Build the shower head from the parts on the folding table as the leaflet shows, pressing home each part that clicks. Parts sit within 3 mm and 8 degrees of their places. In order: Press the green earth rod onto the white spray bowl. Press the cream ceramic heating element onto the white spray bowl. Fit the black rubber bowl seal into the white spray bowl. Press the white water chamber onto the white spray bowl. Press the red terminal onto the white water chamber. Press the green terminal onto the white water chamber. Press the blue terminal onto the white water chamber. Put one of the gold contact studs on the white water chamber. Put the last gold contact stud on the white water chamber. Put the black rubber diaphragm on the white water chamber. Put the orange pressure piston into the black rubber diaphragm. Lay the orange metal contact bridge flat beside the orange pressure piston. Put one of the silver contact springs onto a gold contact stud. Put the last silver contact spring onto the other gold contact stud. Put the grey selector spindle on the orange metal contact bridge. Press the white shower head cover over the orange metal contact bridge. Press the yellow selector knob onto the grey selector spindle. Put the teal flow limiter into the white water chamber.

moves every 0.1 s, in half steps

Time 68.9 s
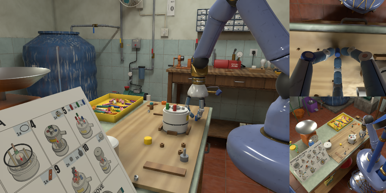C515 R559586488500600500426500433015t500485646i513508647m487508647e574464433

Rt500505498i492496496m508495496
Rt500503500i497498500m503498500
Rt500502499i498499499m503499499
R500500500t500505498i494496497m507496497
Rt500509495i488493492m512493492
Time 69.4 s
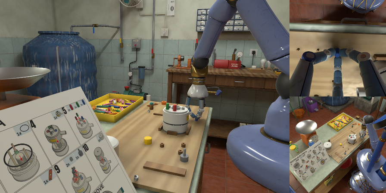C515 R559586488500600500426500433009t500486646i510506645m490506645e574464434

Ri489493493m511493493
hold
R500498500i490494494
R500484500
R498468499
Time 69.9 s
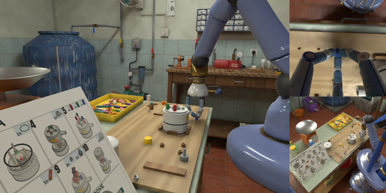C515 R559584488500600500426500433008t500486645i510505645m490506645e574463433

R489452491
R476442480e518480460
R459436468501500498500
R446436460
R436440452501500498500
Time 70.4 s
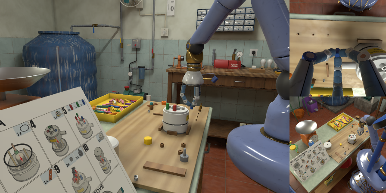C515 R549568480501600501426501433008t500486645i510505645m491506645e580458423

R433444448
R431448445501500498500
R433456448
R446476460
R464496473500500500500
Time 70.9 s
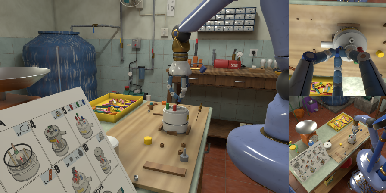C515 R534558467502600502426503433008t500486645i510505645m491506645e583456415

R483504488
hold
hold
R500504500
R500506500501500498500
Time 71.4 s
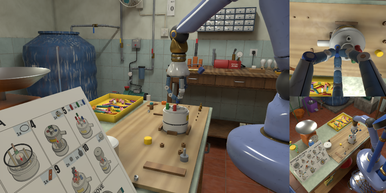C515 R532559466502600502426503433008t500486645i510505645m491506645e582456415

R499510502
R499514502
R500518500e486506496
R501516498
hold
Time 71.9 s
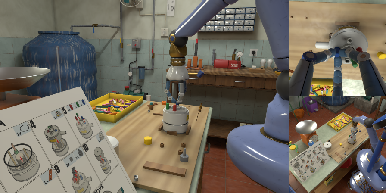C515 R532563466503600503426504433008t500486645i510505645m490506645e579458414

R500502500
Ri490495495m509493494
hold
R502502501t500510495i488494493m512492492
R502508501t500513493i484492490m515490490
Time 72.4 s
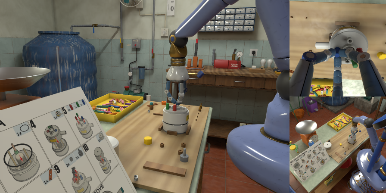C515 R532563466502600503426504433008t500487645i509506645m490505645e578458414

R500516500
R500522500t500513493
R500524500i485491491m516490490
R500522500
hold
R500510500
